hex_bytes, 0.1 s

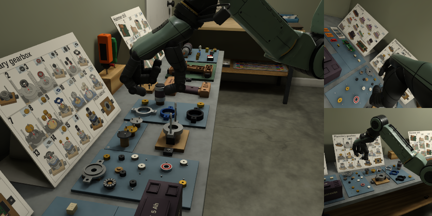R -16 243 594, 0 100 0, -100 0 -7, 20, tips 22 28 128, 23 83 130, 8 52 90, -13 48 80. Camera 437, 0 42 91, 100 0 0

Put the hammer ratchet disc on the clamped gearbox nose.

84388B8C38017FE758D22800800800800800800800800800800800800
